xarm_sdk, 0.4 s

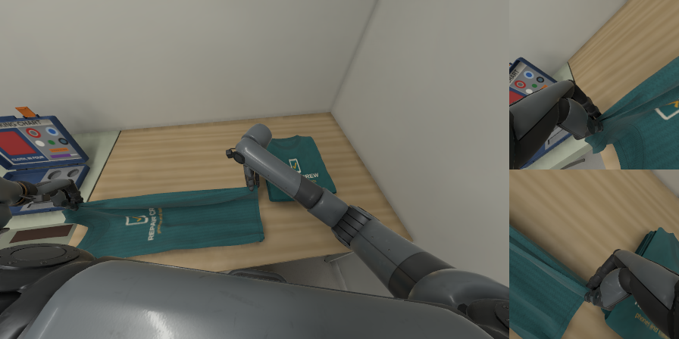R 454 66 890, -60 -12 -79, 75 26 -61, 2, tips 17 30 124, 23 47 124, 6 50 125, -13 48 122. L 290 641 932, -17 1 -99, -95 -28 16, 2, tips 16 -31 124, 24 -50 125, 6 -49 125, -13 -48 121. Base. Head 7 54. Camera 122 9 1469, 58 7 -81, 12 -99 0
right.set_servo_cartesian([454.1, 65.9, 890.5, -142.5, -3.7, 106.3])
right.set_gripper_position(17)
right.move_thumb(16.5, 29.8, 124.2)
right.move_index(23.5, 46.9, 123.7)
right.move_middle(5.6, 49.6, 125.3)
right.move_ring(-12.7, 48.3, 121.6)
left.set_servo_cartesian([290.3, 640.5, 931.7, 170.7, 3.4, -74.3])
left.set_gripper_position(17)
left.move_thumb(16.2, -31.3, 124.4)
left.move_index(23.7, -49.9, 124.7)
left.move_middle(5.6, -49.5, 125.5)
left.move_ring(-12.6, -47.6, 121.2)
base.move(0.0, 0.0, 0.0)
head.move(7.0, 54.4)

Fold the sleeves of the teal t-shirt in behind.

right.set_servo_cartesian([464.5, 69.3, 878.9, -142.5, -3.1, 106.3])
right.set_gripper_position(0)
right.move_thumb(21.6, 67.7, 108.0)
right.move_index(21.6, 28.4, 114.3)
right.move_middle(5.6, 37.1, 118.6)
right.move_ring(-12.2, 48.2, 121.2)
left.set_servo_cartesian([299.4, 644.6, 917.8, 168.7, 2.8, -74.4])
left.set_gripper_position(0)
left.move_thumb(21.5, -69.4, 106.8)
left.move_index(21.7, -28.3, 113.5)
left.move_middle(5.6, -37.1, 118.3)
left.move_ring(-13.0, -47.3, 121.1)
